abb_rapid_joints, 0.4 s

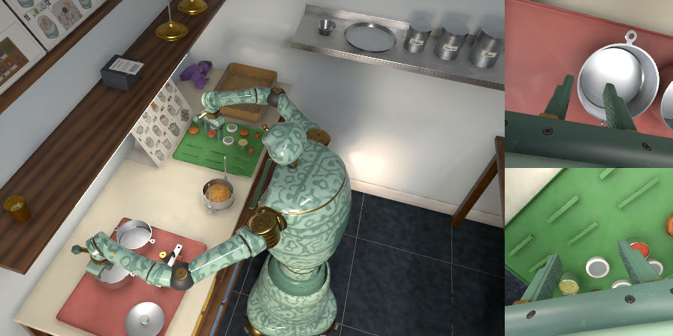R joints 106 38 -92 78 129 -110 -1, 597 -246 128, -1 1 -100, 97 -23 -1, 74. L joints 87 63 -63 61 108 -103 -145, 589 566 121, 23 4 -97, 13 -99 -1, 40. Torso joints 240. Base. Camera -195 987 1556, 28 -60 -75, -89 -46 4
T_ROB_R: MoveAbsJ [105.8,37.9,-92.5,77.9,129.3,-110.0,-1.1], vmax, fine, tool0;
T_ROB_R: g_MoveTo 74.5;
T_ROB_L: MoveAbsJ [87.3,62.9,-63.3,61.3,108.1,-102.6,-145.0], vmax, fine, tool0;
T_ROB_L: g_MoveTo 39.6;
Set_torso [240.4];
Set_base [0.0,0.0,0.0];

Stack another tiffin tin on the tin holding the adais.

T_ROB_R: MoveAbsJ [101.5,31.4,-89.8,51.0,124.6,-108.1,-13.7], vmax, fine, tool0;
T_ROB_L: MoveAbsJ [84.3,62.9,-62.8,59.2,106.4,-98.5,-148.9], vmax, fine, tool0;
